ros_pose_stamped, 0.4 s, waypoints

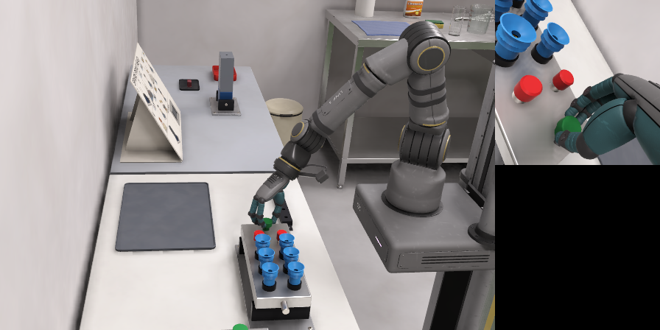R 433 62 100, 0 0 -100, 91 42 0, 18, tips 15 23 104, 20 52 105, 5 54 105. Base. Camera 654 1179 812, -13 -88 -45, -99 12 5
pose: {position: {x: 0.4328, y: 0.0621, z: 0.1005}, orientation: {x: 0.537, y: 0.843, z: 0.000, w: 0.000}}
gripper: {position: 0.0180}
thumb: {thumb_x: 0.0153, thumb_y: 0.0226, thumb_z: 0.1042}
index: {index_x: 0.0197, index_y: 0.0522, index_z: 0.1046}
middle: {middle_x: 0.0051, middle_y: 0.0543, middle_z: 0.1048}
base: {forward: 0.0000, left: 0.0000, turn_left: 0.000}

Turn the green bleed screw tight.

pose: {position: {x: 0.4348, y: 0.0592, z: 0.1004}, orientation: {x: 0.890, y: 0.456, z: 0.002, w: 0.000}}
gripper: {position: 0.0031}
thumb: {thumb_x: 0.0144, thumb_y: 0.0544, thumb_z: 0.0902}
index: {index_x: 0.0176, index_y: 0.0391, index_z: 0.0996}
middle: {middle_x: 0.0050, middle_y: 0.0400, middle_z: 0.0988}
base: {forward: 0.0000, left: -0.0001, turn_left: 0.000}
